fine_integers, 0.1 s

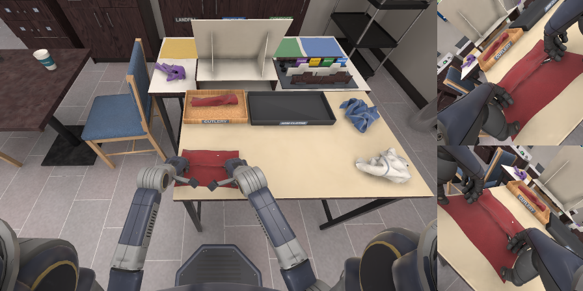R 409 -49 22, -2 -1 -100, 98 22 -2, 37, tips 15 21 124, 21 73 125, 4 73 125, -12 74 122, -28 75 109. L 417 138 23, -1 0 -100, -98 20 1, 37, tips 15 -21 124, 21 -73 126, 4 -73 126, -13 -74 121, -28 -75 110. Base. Head 0 56. Camera 103 0 706, 56 0 -83, 0 -100 0
40856,-4872,2227,-19552,-24459,237,3715,1463,2097,12423,2119,7306,12498,402,7319,12512,-1234,7364,12152,-2796,7533,10914,41705,13782,2301,19840,-24227,-55,3726,1462,-2093,12409,2114,-7301,12562,369,-7337,12551,-1274,-7353,12147,-2780,-7526,10960,0,0,0,-4,9788

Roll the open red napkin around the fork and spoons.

40849,-4856,1677,-19556,-24457,236,3700,1483,2148,12426,2116,7313,12495,408,7262,12506,-1231,7370,12148,-2787,7466,10913,41696,13795,1747,19838,-24230,-58,3706,1481,-2146,12412,2110,-7218,12559,372,-7344,12548,-1270,-7360,12144,-2779,-7456,10959,5,1,2,-10,9786
